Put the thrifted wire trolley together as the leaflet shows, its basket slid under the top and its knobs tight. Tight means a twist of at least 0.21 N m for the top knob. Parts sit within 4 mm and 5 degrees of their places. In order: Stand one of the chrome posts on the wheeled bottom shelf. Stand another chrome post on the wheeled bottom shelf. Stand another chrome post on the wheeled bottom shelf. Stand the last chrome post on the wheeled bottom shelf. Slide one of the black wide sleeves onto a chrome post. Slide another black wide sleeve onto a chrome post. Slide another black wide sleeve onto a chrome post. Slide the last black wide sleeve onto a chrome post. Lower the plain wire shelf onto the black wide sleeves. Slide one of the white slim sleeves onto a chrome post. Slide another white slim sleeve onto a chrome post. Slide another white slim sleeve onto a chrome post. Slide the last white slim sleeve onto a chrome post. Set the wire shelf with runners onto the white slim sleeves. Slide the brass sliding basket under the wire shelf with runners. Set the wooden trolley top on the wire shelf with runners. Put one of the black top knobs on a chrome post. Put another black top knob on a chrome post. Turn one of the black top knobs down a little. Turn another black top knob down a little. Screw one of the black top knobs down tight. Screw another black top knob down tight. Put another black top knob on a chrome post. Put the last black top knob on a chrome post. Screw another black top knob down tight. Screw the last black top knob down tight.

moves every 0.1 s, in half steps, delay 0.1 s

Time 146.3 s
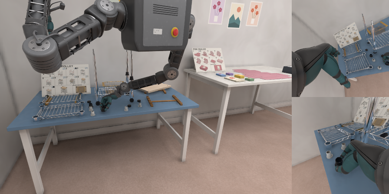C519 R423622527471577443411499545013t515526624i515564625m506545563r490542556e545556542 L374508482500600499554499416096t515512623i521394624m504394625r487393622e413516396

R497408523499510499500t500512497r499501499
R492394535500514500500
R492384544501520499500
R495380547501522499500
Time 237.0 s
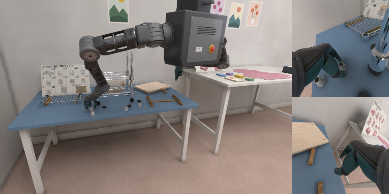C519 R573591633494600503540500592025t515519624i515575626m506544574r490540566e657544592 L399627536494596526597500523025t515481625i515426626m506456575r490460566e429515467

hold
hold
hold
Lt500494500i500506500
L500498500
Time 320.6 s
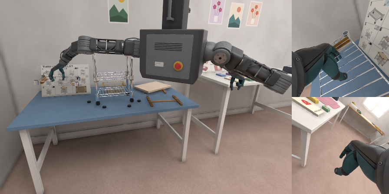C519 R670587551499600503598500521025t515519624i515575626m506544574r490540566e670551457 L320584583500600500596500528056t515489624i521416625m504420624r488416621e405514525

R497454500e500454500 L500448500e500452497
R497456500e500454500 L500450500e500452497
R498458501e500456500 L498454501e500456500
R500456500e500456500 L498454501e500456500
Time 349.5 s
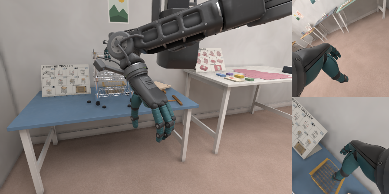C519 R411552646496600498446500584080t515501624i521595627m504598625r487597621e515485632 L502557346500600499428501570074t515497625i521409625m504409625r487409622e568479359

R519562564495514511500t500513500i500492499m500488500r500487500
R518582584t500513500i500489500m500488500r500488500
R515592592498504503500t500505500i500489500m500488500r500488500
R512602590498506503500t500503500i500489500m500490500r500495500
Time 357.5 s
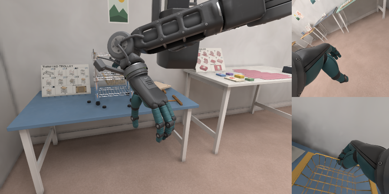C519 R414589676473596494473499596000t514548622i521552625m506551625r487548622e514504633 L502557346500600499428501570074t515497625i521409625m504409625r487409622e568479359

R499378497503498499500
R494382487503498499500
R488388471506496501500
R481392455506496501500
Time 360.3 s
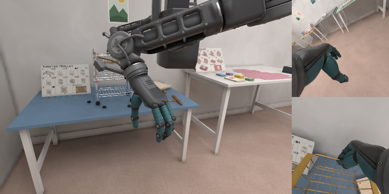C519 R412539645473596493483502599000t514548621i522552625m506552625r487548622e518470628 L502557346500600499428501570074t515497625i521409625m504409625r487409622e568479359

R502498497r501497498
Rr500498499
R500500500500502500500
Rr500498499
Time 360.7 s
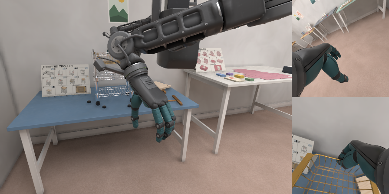C519 R413539644474596493484503599000t514548621i522552625m506552625r488546620e519469628 L502557346500600499428501570074t515497625i521409625m504409625r487409622e568479359

hold
hold
R506500490
R513500480
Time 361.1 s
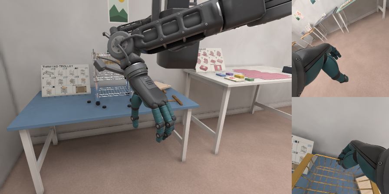C519 R413539644473596493484503599000t514548621i522552625m506551625r488546621e519469628 L502557346500600499428501570074t515497625i521409625m504409625r487409622e568479359

R521500463500502500500
R524502454500504500500
R524504447i497477488e507480493
R520502446
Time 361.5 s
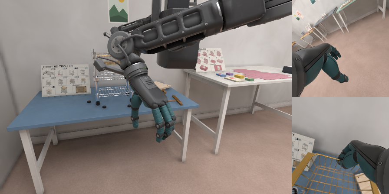C519 R417539637473596494486502599000t514548621i522552625m506551625r488546620e520467627 L502557346500600499428501570074t515497625i521409625m504409625r487409622e568479359

R518502445
R518502445
R514500455
R510500466
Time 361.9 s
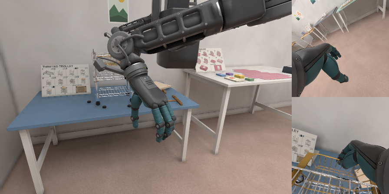C519 R421540626473596494486502599000t514548621i522552625m506551625r488545620e521464626 L502557346500600499428501570074t515497625i521409625m504409625r487409622e568478359

hold
R501500494
hold
hold
R500500500t503516492i498488495m499494497r500499500
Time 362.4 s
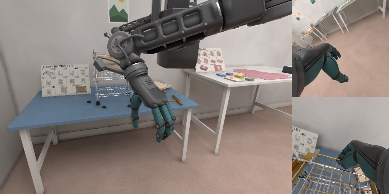C519 R422540622473596494486502599000t514548621i522552625m506551625r488545620e521464626 L502557346500600499428501570074t515497625i521409625m504409625r487409622e568478359

Rt500499500i500499500m500499500r500499500
Rt499497500i500503500m500502500r500502500
Rt499496500i500505500m501504500r500505500
Rt499489501i501514501m501512501r499516500
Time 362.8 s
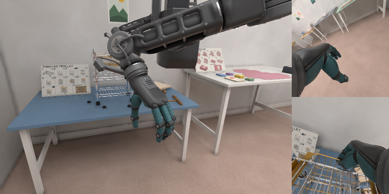C519 R422540622473596494486502599000t515546622i522553626m506552626r488546620e521464626 L502557346500600499428501570074t515497625i521409625m504409625r487409622e568478359

Rt500480503i500518500m500518502r500527501
Rt500481503i499513500m499514500r500521500
R500500500t501484502m498507499r500511501
Rt501488501r500501500
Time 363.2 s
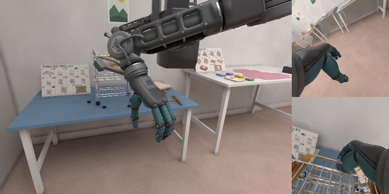C519 R422540623473596494486503599023t515531624i522569626m506569627r488570621e521464626 L502557346500600499428501570074t515497625i521409625m504409625r487409622e568478359

Rt501490500r500499501
Rt500491500
hold
hold
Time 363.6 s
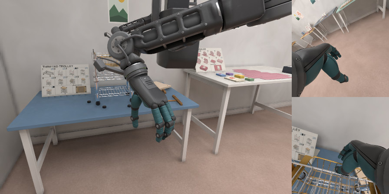C519 R422540623473596494486503599032t515524624i521570626m505570625r487571622e521464626 L502557346500600499428501570074t515497625i521409625m504409625r487409622e568478359

Rm499500500
hold
R501500494
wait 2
R501498494
R500494496t499494501
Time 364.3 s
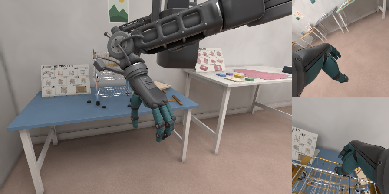C519 R421539623473596494486503599032t515523624i521570626m504570625r487571622e521464626 L502557346500600499428501570074t515497625i521409625m504409625r487409622e568478359

R500484496
R499474497
R500464500
R499462502e511480490
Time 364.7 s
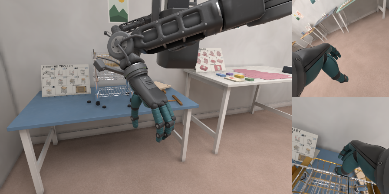C519 R421537623473596494486503599034t515521625i521570626m504570625r488571622e522463626 L502557346500600499428501570074t515497625i521409625m504409625r487409622e568478359

R501468503t500500501
R499478502t500502500
R500486500t500505500
R500494500t500504499
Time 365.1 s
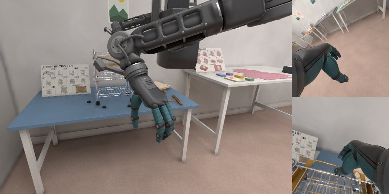C519 R421530624473596494486503599037t515519625i521570626m504570625r488571622e524461624 L502557346500600499428501570074t515497625i521409625m504409625r487409622e568479359

Rt500503499
hold
hold
R499496502495498497500t500494500i500506500m500506500r500506500
R497494501487494490500t500486500i500514500m500514500r500513500
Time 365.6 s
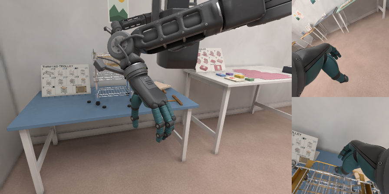C519 R421529624473596494486503599032t515523624i521570626m504570625r488571622e524460624 L502557346500600499428501570074t515497625i521409625m504409625r487409622e568479359

R496488500478490482500r500513500
R494484499468486475500
R491480499461482471500
R492482497459482467500
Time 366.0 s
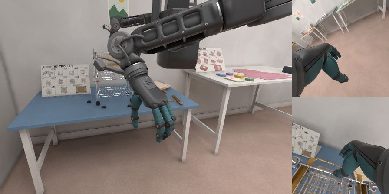C519 R421527623484597479481518597058t515510624i521584626m504583626r487584622e523463626 L502557346500600499428501570074t515497625i521409625m504409625r487409622e568479359

R493486496461482468500
R492492495465484473500
R494506494475486480500
R499522494482492487500
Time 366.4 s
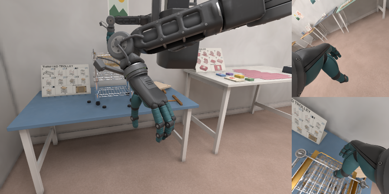C519 R420524622508588454477547585060t515509624i521584626m504584626r487585622e514469627 L502557346500600499428501570074t515497625i521409625m504409625r487409622e568479359

R501532491493496493500
R504534486
R506524475
R510516469
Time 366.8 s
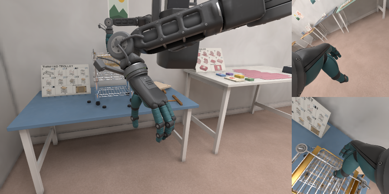C519 R421529620516584448477555581060t515509624i521584626m504584626r487585622e511471628 L502557346500600499428501570074t515497625i521409625m504409625r487409622e568479359

R511506464
R512504462
R510500466
R509500475
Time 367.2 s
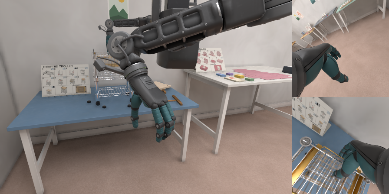C519 R423531613515584448477554581060t515509624i521584626m504584625r487585622e512471628 L502557346500600499428501570074t515497625i521409625m504409625r487409622e568479359

R505500484m501501500
R504500490
hold
hold
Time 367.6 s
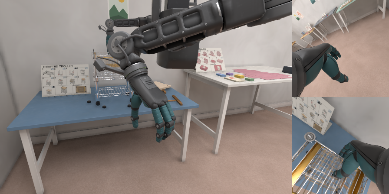C519 R424531609515584448477554581061t515509624i521585626m504585625r487585622e513471628 L502557346500600499428501570074t515497625i521409625m504409625r487409622e568479359

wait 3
R499502497m499499500
R501502494
R503500492
R503500492
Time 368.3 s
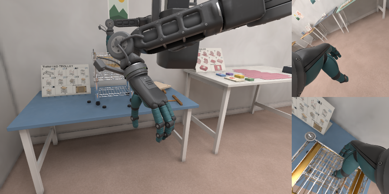C519 R424531608515584448477554581061t515509624i521585626m504585625r487585622e513471628 L502557346500600499428501570074t515497625i521409625m504409625r487409622e568479359

hold
hold
Rm501500500
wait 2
R497500508
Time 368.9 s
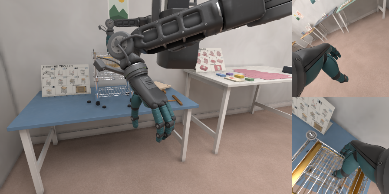C519 R424531607515584448477554581061t515509624i521585626m504585625r487585622e513471628 L502557346500600499428501570074t515497625i521409625m504409625r487409622e568479359

R497498517
R491490530
R487478539
R487458544
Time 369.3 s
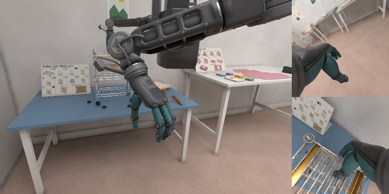C519 R423530612515584448477554581061t515509624i521585626m505585625r487585622e513471628 L502557346500600499428501570074t515497625i521409625m504409625r487409622e568479359

R488444542
R490446534
R493460522
R496480510
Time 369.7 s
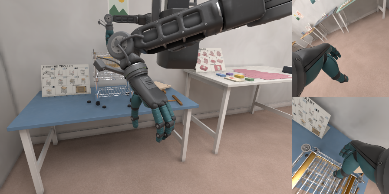C519 R421520619515584448477554581061t515509624i521585626m505585625r487585622e511468627 L502557346500600499428501570074t515497625i521409625m504409625r487409622e568479359

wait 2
R500500500
hold
B499499497
B494498490
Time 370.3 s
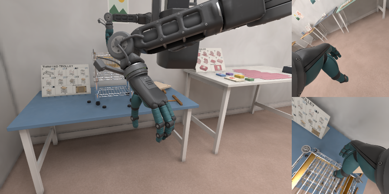C519 R421519620515584448477554581061t515509624i521585626m505585625r487585622e511467626 L502557346500600499428501570074t515497625i521409625m504409625r487409622e568479359

B487497479
B479494468
B473491457
B466489447
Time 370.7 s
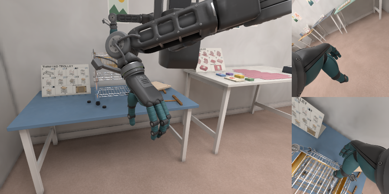C519 R431519627513584447481554582061t515509624i521585626m505585625r487585622e522467629 L499557349500600499432501573074t515497625i521409625m504409625r487409622e566479359

B460486437
B456482430
B452478423
B450474419
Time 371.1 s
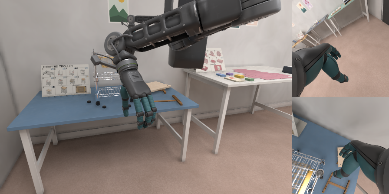C519 R470519648504584446494554584061t515509624i521585626m505585625r487585622e560467635 L491557363500600499445501583074t515497625i521409625m504409625r487409622e559479361

B449469415
B450466414
B452463414
B456461416
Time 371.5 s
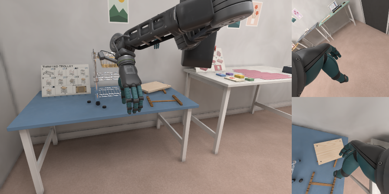C519 R530519672491584446514554583061t515509624i521585626m505585625r487585622e614467638 L484557389500600499466501594074t515497625i521409625m504409625r487409622e549479372

B460461419
B465462423
B471463430
B476466438
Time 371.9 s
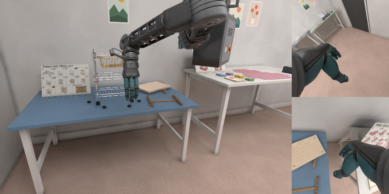C519 R591519685479584450532554578061t515509624i521585626m505585625r487585622e665467633 L482557420500600499488501599074t515497625i521409625m504409625r487409622e542479389

B480471447
B485476456
B490481467
B494488478
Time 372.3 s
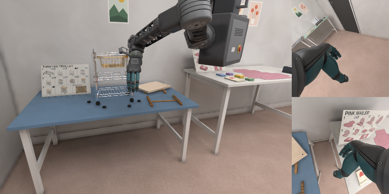C519 R632519689472584454544554572061t515509624i521585626m505585625r487585622e697467626 L484557444500600499503501600074t515497625i521409625m504409625r487409622e538479404

B497494490
hold
hold
hold
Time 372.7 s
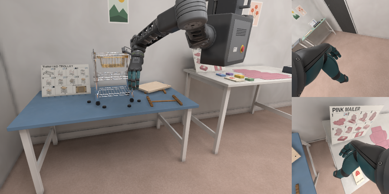C519 R643519690470584455547554570061t515509624i521585626m505585625r487585622e705467624 L485557451500600499507501600074t515497625i521409625m504409625r487409622e537479408

hold
hold
hold
hold
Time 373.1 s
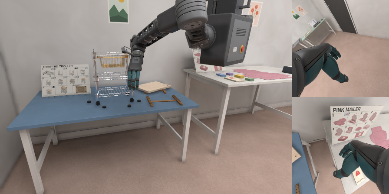C519 R642519690470584455547554570061t515509624i521585626m505585625r487585622e705467624 L484557451500600499507501600074t515497625i521409625m504409625r487409622e537479408

R500502500 L500502500
R500508500e500508500 L500508500e500508500
R500520500e500520500 L500520500e500520500
R500532500e500532500 L500530500e500532500
R500540500e500540500 L500540500e500540500
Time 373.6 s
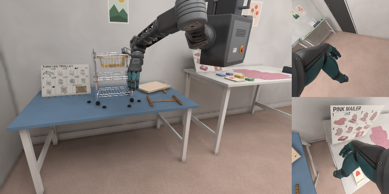C519 R642520690470584455547554570061t515509624i521585626m505585625r487585622e705469624 L484559451500600499507501600074t515497625i521409625m504409625r487409622e537480408

R500550500e500546500 L500550500e498544501
R500556500e503552501 L500556500e496548501
R500550500e503548501 L500550500e498546501
R500544500e500544500 L500546500e498542501
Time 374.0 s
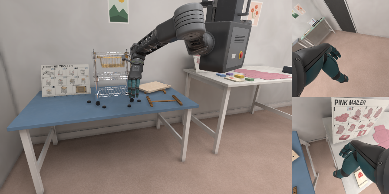C519 R642530690470584455547554570061t515509624i521585626m505585625r487585622e705478624 L484569451500600499507501600074t515497625i521409625m504409625r487409622e536489409

R500544500e500542500 L500544500e500542500
R500544500e500542500 L500542500e500542500
R500540500e500542500 L500540500e502542499
R500542500e500544500 L500542500e500542500
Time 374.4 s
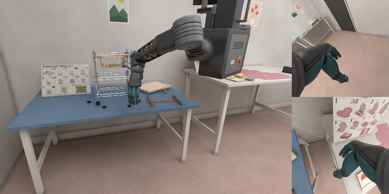C519 R642539690470584455547554570061t515509624i521585626m505585625r487585622e705486625 L484578451500600499507501600074t515497625i521409625m504409625r487409622e536497409

R500542500e500544500 L500542500e500544500
R500542500e500542500 L500542500e500542500
R500542500e500542500 L500544500e500542500
R500542500e500542500 L500542500e500542500
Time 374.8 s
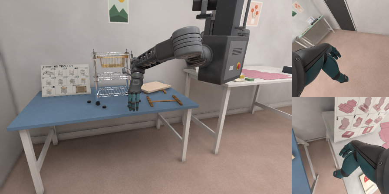C519 R642547690470584455547554570061t515509624i521585626m505585625r487585622e705495625 L484586451500600499507501600074t515497625i521409625m504409625r487409622e536506409

R500542500e500542500 L500540500e500542500
R500542500e500542500 L500540500e500542500
R500540500e499540498 L500540500e502542499
R500542500e499544498 L500544500e500544500
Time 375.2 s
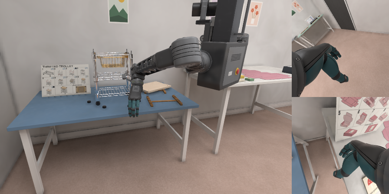C519 R642556690470584455547554570061t515509624i521585626m505585625r487585622e705503625 L484594451500600499507501600074t515497625i521409625m504409625r487409622e536514409

R500546500e500546500 L500548500e500546500
R502546499e500546500 L500546500e500546500
R500546500e500546500 L500544500e500546500
R500542500e500544500 L500542500e502546499
